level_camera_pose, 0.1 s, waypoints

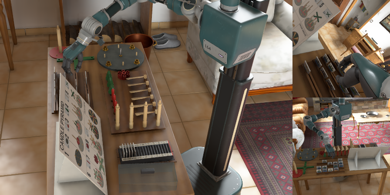R -282 1011 1419, -6 100 -4, -77 -7 -63, 20, tips 15 29 124, 24 65 125, 6 64 126, -10 40 66, -21 39 59. Base. Camera 1155, 3 63 78, 100 -5 0
R430753605494600496423493437020t500500500i500500500m500500500r500500500l500500500 B500500500

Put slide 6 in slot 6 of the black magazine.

R416765623493600499402493482021t499499500
